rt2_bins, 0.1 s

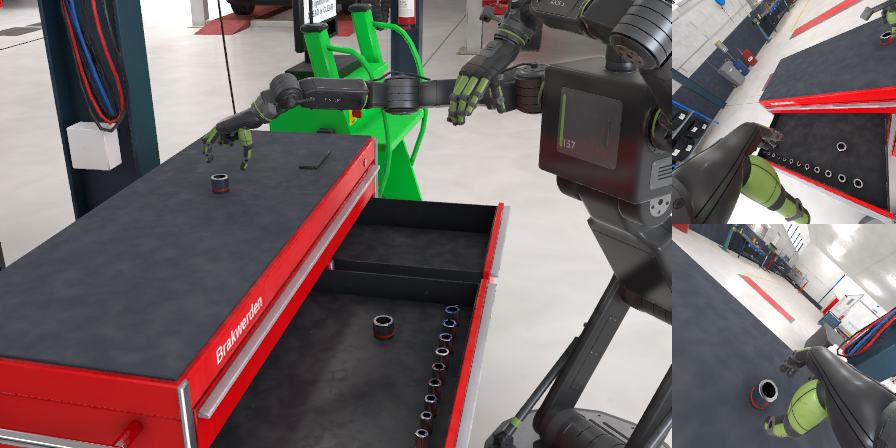R 679 -570 1043, 21 -14 -97, 80 -54 26, 66, tips 15 6 124, 24 87 125, 6 87 125, -10 40 66, -21 39 60. L 358 -46 1221, 0 0 -100, -100 0 0, 96, tips 15 12 123, 21 -106 124, 4 -106 125, -13 -107 122, -28 -104 102. Camera 1309 1098 1606, -45 -81 -38, -87 49 -3

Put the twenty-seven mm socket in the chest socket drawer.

0 132 127 123 128 128 128 79 128 128 128 128 128 128 128 128 128 128 128 128 128 128 128 128 128 128 128 128 128 0 128 128 128 128 128 128 128 128 128 128 128 128 128 128 128
